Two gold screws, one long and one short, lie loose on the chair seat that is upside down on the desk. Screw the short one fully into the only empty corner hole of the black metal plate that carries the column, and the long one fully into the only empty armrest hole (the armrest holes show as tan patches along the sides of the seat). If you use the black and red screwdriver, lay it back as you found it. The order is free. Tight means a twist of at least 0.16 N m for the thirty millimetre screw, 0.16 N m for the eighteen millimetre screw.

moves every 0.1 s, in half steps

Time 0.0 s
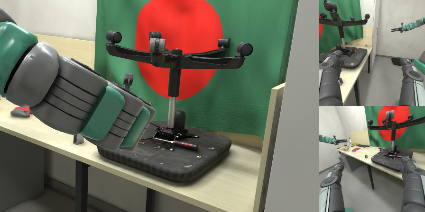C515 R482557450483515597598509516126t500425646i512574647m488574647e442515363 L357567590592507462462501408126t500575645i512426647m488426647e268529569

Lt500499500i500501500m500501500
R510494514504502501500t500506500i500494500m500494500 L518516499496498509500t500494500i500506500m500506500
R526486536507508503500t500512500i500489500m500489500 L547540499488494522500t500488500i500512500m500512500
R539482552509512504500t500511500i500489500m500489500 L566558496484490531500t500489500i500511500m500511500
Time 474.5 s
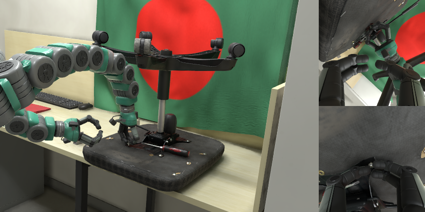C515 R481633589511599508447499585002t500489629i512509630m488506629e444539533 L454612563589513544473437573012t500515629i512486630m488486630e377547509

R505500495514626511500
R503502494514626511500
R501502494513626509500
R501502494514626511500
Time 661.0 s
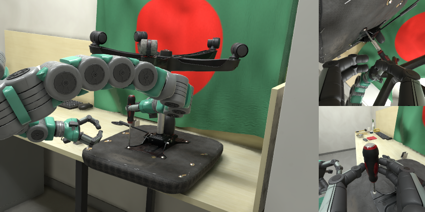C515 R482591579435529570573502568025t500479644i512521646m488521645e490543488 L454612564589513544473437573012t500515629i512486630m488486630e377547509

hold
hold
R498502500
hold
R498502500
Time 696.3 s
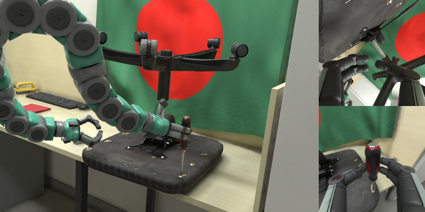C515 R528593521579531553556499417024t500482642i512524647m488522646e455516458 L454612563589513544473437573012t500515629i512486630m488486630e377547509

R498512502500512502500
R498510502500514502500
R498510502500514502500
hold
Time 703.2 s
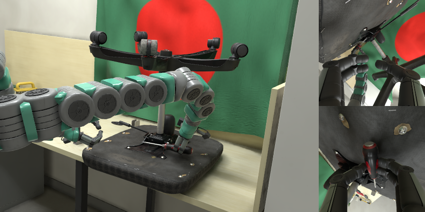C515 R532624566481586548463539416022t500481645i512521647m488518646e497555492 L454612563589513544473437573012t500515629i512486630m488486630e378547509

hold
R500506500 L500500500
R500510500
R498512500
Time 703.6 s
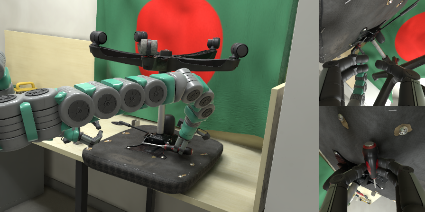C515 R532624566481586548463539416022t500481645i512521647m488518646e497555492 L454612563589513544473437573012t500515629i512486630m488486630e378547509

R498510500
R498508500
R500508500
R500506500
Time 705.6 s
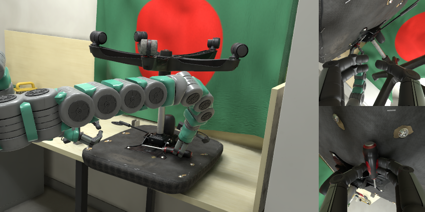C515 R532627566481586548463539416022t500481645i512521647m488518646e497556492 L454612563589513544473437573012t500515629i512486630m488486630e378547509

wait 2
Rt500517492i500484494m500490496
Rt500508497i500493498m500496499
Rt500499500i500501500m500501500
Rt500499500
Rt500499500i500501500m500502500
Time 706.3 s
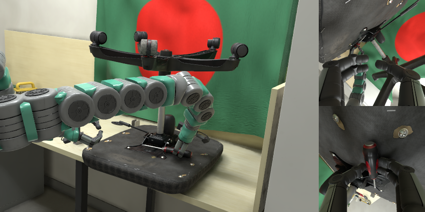C515 R532627566481586548463539416025t500479645i512523647m488519646e497556492 L454612563589513544473437573012t500515629i512486630m488486630e378547509

Rt500498500i500502500m500502500
Rt500497500i500504500m500504500
Rt500493500i500505499m500507500
Ri500503500
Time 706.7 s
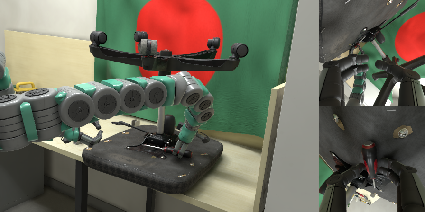C515 R532628566481586548463539416035t500474645i512527646m488524646e497556492 L454612563589513544473437573012t500515629i512486630m488486630e378547509

Ri500502500
hold
R500496498t500499501m500501501
R501492494
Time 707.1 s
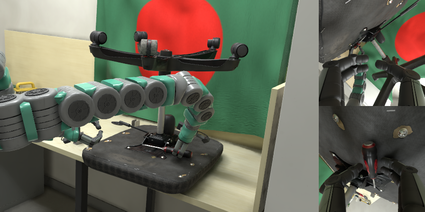C515 R532627566481586548463539416040t500471645i512528647m488527646e497556492 L454612563589513544473437573012t500515629i512486630m488486630e378547509

R504484491
R507476487
R507468483
R508464479
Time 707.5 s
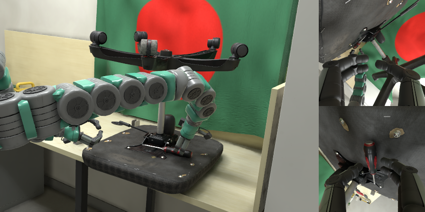C515 R533622563482586548463539416040t500471646i512528647m488528647e497552490 L454612563589513544473437573012t500515629i512486630m488486630e378547509

R505472483
R504486491
hold
hold
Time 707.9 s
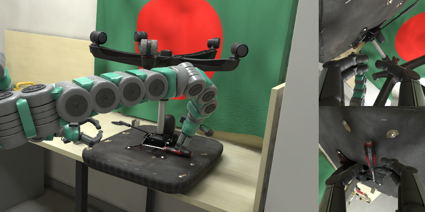C515 R533619561481586548463539416040t500471646i512528647m488528647e498550489 L454612563589513544473437573012t500515629i512486630m488486630e378547509

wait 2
Lt500501501i500499501m500499501
Lt500510509i500491508m500491508
Lt500529517i500470517m500470517
Lt500548516i500453516m500453516
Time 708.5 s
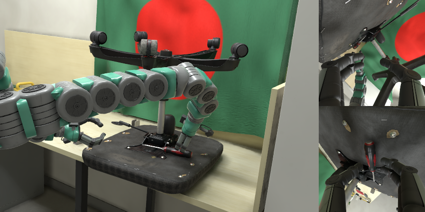C515 R533619561481586548463539416040t500471646i512528647m488528647e498550489 L454612563589513544473437573050t500534643i512467644m488467644e378547509

Lt500545508i500456508m500456508
Lt500529500
Lt500515496i500484497m500484497
Lt500507498
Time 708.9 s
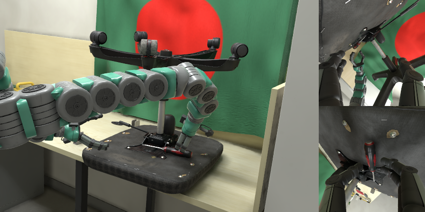C515 R533619561481586548463539416040t500471646i512528647m488528647e498550489 L454612563589513544473437573126t500573646i512429647m488429647e378547509

hold
R500498500 L500500500498500500500t500498500i500501500m500501500
R505490497511492498500 L495494507472492486500t500488500i500508500m500507500
R510478492523484494500 L487486516441484470500i500512500m500512500
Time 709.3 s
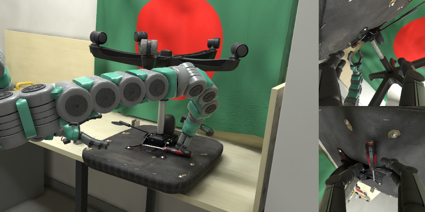C515 R534618561481585550465541416040t500471646i512528647m488528647e498550488 L454612564588513545469443576123t500570646i512430647m488430647e377546510

R515476487530480492500 L482480519420478458500t500490499i500511499m500511499
R515476487533480488500 L480482521417476455500t500493499i500511499m500511499e452474568
R517484485533482486500 L480484521417476454500t500494500i500511500m500511500
R519484483534486484500 L480486521418478452500t500495500i500506500m500505500
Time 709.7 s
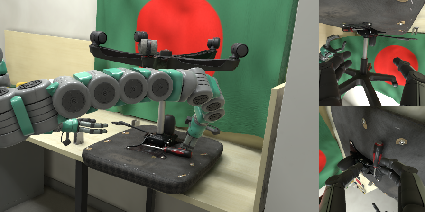C515 R537613559480573565480562424040t500471646i512528647m488528647e501547478 L450608568584513552447505585097t500559646i512445646m488445646e368541523

R520486481532490484500 L480488519418478452500t500494500i500506500m500506500
R522486480532494482500 L482490519420476450500t500493500i500505500m500505500
R528484479530498479500 L482492519420476448500t500501500i500503500m500503500e434524548
R527486477529498477500 L482496521423476446500t500491500i500511500m500511500e430536544
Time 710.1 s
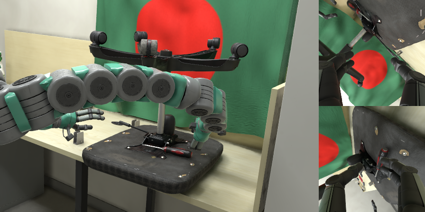C515 R543609555485558580495581441040t500471646i512528647m488528647e502546470 L445606573580515559451573548085t500554646i512451646m488451646e355543533

R527490477527502477500 L482498521423474446500t500499500i500501500m500501500e432544534
R530496473525506474500t500499500i500501500m500501500 L482504517423474444500t500499500i500501500m500501500e454534518
R528498471523506474500t500494500i500507500m500507500 L482508517425474443500t500500499i500496500m500496500e480516506
R526498468521508474500t500488500i500512500m500513500 L484508517425474443500e498500500
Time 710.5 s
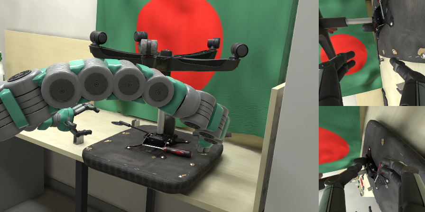C515 R549608550497544590508590457047t500467646i512531647m488531647e502546462 L442607577575518564483598493080t500550645i512453646m488453647e346549538

R527500466517510475500t500484500i500516500m500517500 L484512517425472443500t500499500e503500496
R523504466515512474500t500485500i500515500m500515500 L485514515428470441500e507500495
R521510463513514474500 L487518516428470439500e511504496
R517518463509516475500e490508468 L489522516429470437500e511506496
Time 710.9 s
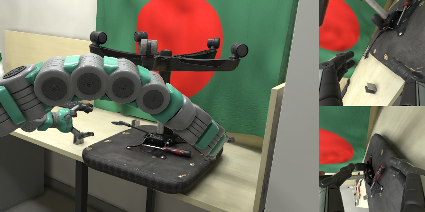C515 R553609543511534593520591465078t500452646i512546647m488547647e500548454 L439610580570521568523584451081t500550646i512452646m488452647e347549537

R518522461505518476500e490506469 L489526514431468438500e515508495
R510526459502518478500 L489530512431466436500e522506492
R505528462500516480500 L490534510431466436500e522508492
R499534463498516481500 L490536510433466434500e520512494
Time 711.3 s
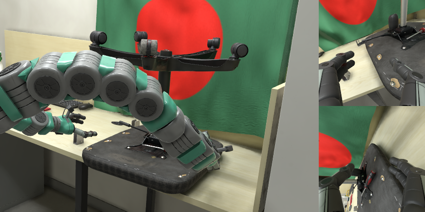C515 R556614535527529592529589464081t500451646i512548647m488548647e498550448 L437616583564525573565533431081t500550646i512452646m488452647e350551536

R492536466495514483500 L490538510435464435500e522512492
R486542469492514486500 L492538509436464433500e522514492
R477548471490514488500 L494540509438462433500e524514490
R468548476488512489500 L492540509438462433500e526516491
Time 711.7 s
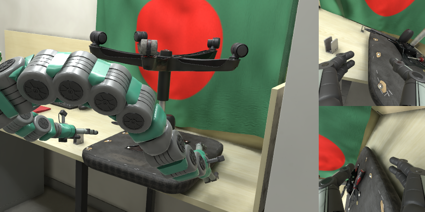C515 R553623528541529587535583456081t500450646i512548647m488548647e493555441 L435625585558530576580462454081t500550646i512452646m488452647e354554535

R459550480485508491500 L493542507440460431500e527516489
R452550487487506493500 L492544509442460432500e524520490
R465534493491504496500 L495532505460472454500e516516493
R484514497494500499500 L498514502481488480500
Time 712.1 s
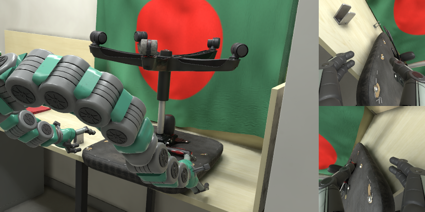C515 R545632525546533582536578448081t500450646i512548647m488548647e487561436 L433632587553534578564423491081t500550646i512452646m488452647e358558533

R498502500
L500500498500500500500
R500502502 L502500498
R495510513e505502517 L516508501
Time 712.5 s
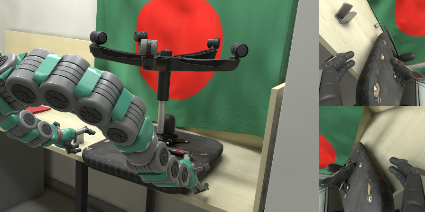C515 R545632525545534582537577448081t500450646i512548647m488548647e487561436 L434632587553534578563423491081t500550646i512452646m488452647e358558533

R490520529e506506534 L533518506
R489524537e504512542 L541522508502500500500
R489520537e499514538 L539518510
R490516529e496514530 L530520504
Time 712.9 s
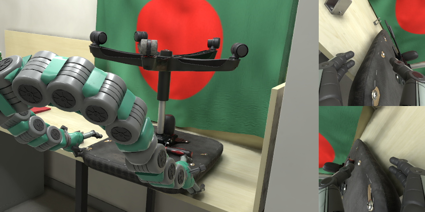C515 R543637532545534582537577448081t500450646i512548647m488548647e488563443 L441637588553534578563423491081t500550646i512452646m488452647e366561529

R492514523e495512524 L524514505
R495510513e497506514 L514508503
hold
hold
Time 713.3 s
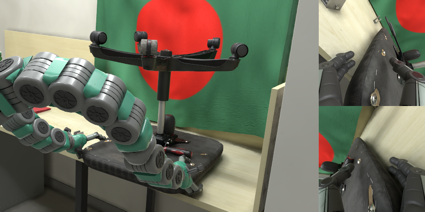C515 R542638535545534582537577448080t500450646i512548647m488547647e487564446 L444638588553534578564423491080t500550646i512452646m488453647e370563527

R500502500t500502500i500499500m500500499 Lt500498500i500502500m500502500
Rt500506500i500495500m500496500 Lt500495500i500505500m500505500
Rt500505500m500496500 Lt500495500i500505500m500505500
Ri500495500m500499500 Lt500496500i500505500m500505500
Rt500502500i500495500m500501500 Li500505500m500505500
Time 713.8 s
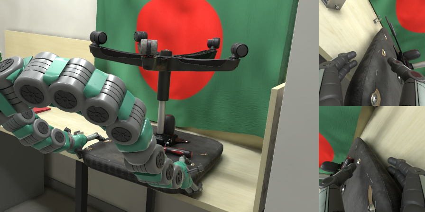C515 R542638535545534582537577448071t500455646i512543647m488544647e487564446 L444638588553534578563423491069t500545646i512458646m488459647e370563527

Ri500495500 Lt500498500i500505500m500505500
Rt500504500i500495500 Lt500496500i500505500m500505500
Rt500504500i500495500 Lt500495500i500505500m500505500
Rt500504500i500495500 Lt500495500i500505500m500505500
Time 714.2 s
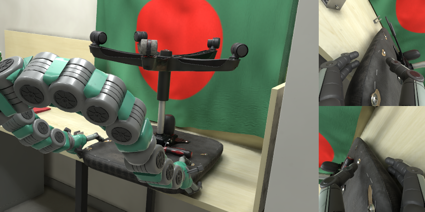C515 R542638535545534582537577448065t500459646i512537647m488545647e487564446 L444638588553534578563423491059t500540646i512463646m488464647e370563527

Rt500505500i500495500 Lt500495500i500505500m500505500
Rt500505500i500495500 Lt500495500i500505500m500500499
Rt500505500i500495500 Lt500495500i500505500m500499500
Rt500505500i500495500 Lt500495500i500505500
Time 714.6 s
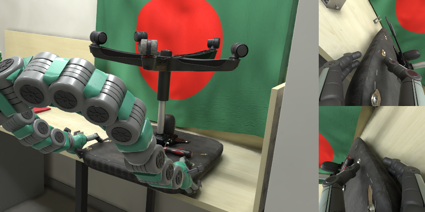C515 R542638535545534582537577448056t500465646i512532647m488545647e487564446 L444638589553534578563423491051t500534646i512469647m488464646e370563527

Rt500505500i500495500 Lt500495500i500505500
Rt500506500i500495500 Lt500495500i500505500
Rt500506500i500494500 Lt500494500i500505500
Rt500506500i500494500 Lt500494500i500505500
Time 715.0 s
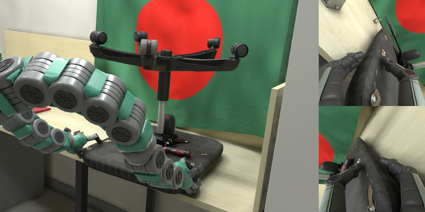C515 R542638535545534582537577448047t500471646i512525647m488545647e487564446 L444638588553534578563423491042t500529646i512475647m488464647e370563527

Rt500506500i500494500 Lt500494500i500505500
Rt500501500i500494500 L500500500t500500499i500505500
Rt500500499i500494500 Li500505500
Rt500503499i500499500 Li500505500
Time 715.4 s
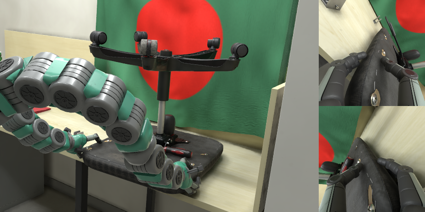C515 R542638534545534582537577448044t500472646i512520647m488545647e487564446 L444638588553534578563423491039t500528645i512481647m488464647e370563527

Rt500514496i500493497m500492499 Li500505500
Rt500525491i500485494m500482498 Li500505500
Rt500534484i500476489m500474495 Li500505500
Rm500478497 Li500505500
Rt500532485i500476490m500477496 Li500501500
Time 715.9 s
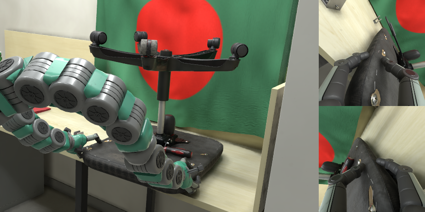C515 R542638535545534583537577448034t500477645i512518646m488540646e487564446 L444638588553534578563423491037t500529645i512486647m488464647e370563527

Lt500492498i500506497m500507499
Lt500485496i500511495m500512498
Lt500485496i500511495m500512498
Lt500483494i500513495m500514497
Lt500480493i500515494m500517496
Lt500478491i500516492m500520495
Lt500475489i500518491m500522494
Lt500472488i500520490m500524494
Lt500473488
R500504500 L502500500t500472487i500521490m500526493
R499504506 L506500503
R498502508498502502500 L509500506
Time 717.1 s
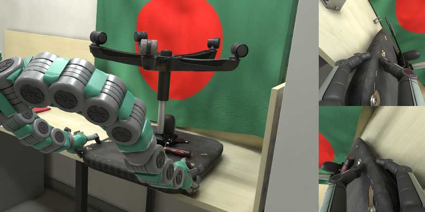C515 R542638535545534583537577448034t500478645i512517646m488540646e487564446 L444638589553534578563423491028t500523644i512489645m488467646e370563527

R499502516 L512500512
R502502523500502500500 L518498522500502500500
R505500529500502500500 L521496530
R508500534500504500500 L527500540500504498500
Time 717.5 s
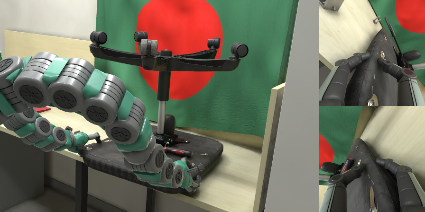C515 R543638536546534582536577448033t500479644i512517646m488540646e487564448 L445637591553535578564424491025t500520642i512489645m488466646e371563527

R510500541 L527502542
R510500543 L527502542500504498500
R508500542500504500500 L525502539
R510500545 L525502541
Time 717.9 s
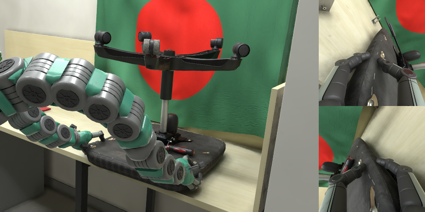C515 R545638541547534582536577447033t500480644i512518646m488541646e486565454 L448637597554535576564423490025t500519642i512489645m488466646e373564529

R508504542500504502500 L525500541502502498500
R507502540500506502500 L526502544500504498500
R506502542 L527502542500504498500
R507502546 L527502542
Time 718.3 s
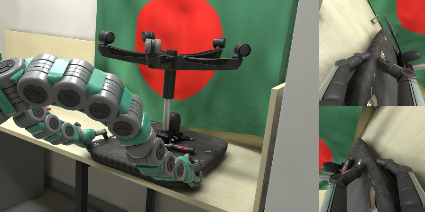C515 R546638546548534581535577447033t500479644i512518646m488541646e486565460 L451637604555535576563423489024t500519642i512489645m488465646e375566530

R508498544498504500500 L525502537502502498500
R510498545 L525504537500504498500
R508500544500504500500 L525504537
R508500544 L525504537500502498500
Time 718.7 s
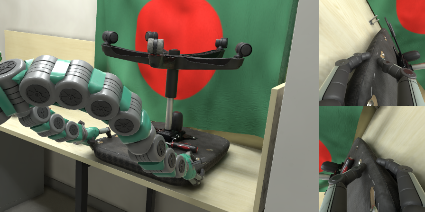C515 R548637550550534580534577446033t500480644i512518646m488541646e485565466 L454637611557535575563423488024t500518642i512489645m488465646e378568532

R505502538500504502500 L521504528
R504502533 L518504524
R500502531 L519502520502502498500
L517502518
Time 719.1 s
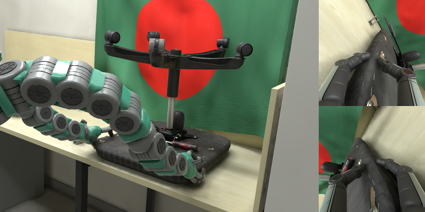C515 R549638553550534579533577446033t500480644i512518646m488541646e485566469 L455637614557535574563423487024t500518642i512489645m488465646e380570532

R499502524
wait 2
R495504517 L511504504
R492504511t500525489i500480492m500479497 L508506500t500481492i500519491m500523495
R492506511t500511496i500491497m500491499 L509506498t500492498i500508497m500510499
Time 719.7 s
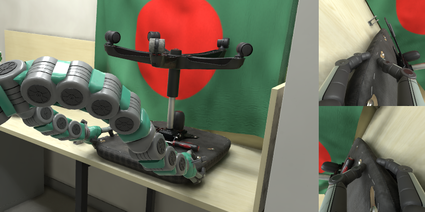C515 R549638553550534579534577446033t500479644i512518646m488541646e484566469 L455637614557534575563423487024t500519642i512489645m488465646e380570533

Rt500499500i500500501m500501500 Lt500500499i500499500m500500501
Ri500501500m500501500 L508506500t500501500m500499500
Rt500499500i500501500m500501500 Li500498500m500499500
Rt500499500i500502500m500502500 Lt500501500i500498500m500499500
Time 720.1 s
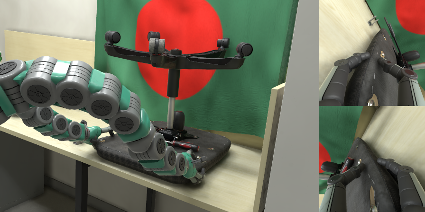C515 R549638553550534579533577445038t500477644i512520646m488544646e484566469 L455637614558533575562423486029t500521642i512487645m488463646e380570533

Rt500496500i500505500m500504500 Lt500504501i500494501m500496500
Rt500484500i500519500m500510500 Lt500515503i500480501m500489500
Rt500475500i500529499m500517500 L506504499t500525503i500465500m500483500
Rt500479500i500527499m500519500 Lt500528502i500462498m500485500
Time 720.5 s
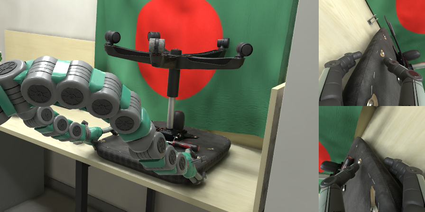C515 R549638553550535579534576445070t500458645i512541646m488549647e484565469 L456638614558534574562423486064t500540645i512463646m488453647e381571532

Rt500490500i500512500m500520499 Lt500514501i500481500m500490500
R497504507t500498501i500501501m500522498 Lt500503500i500496500m500491499
Rt500501501m500524497 L498502500t500497500i500504501m500490499
Rm500525496 Lm500489499
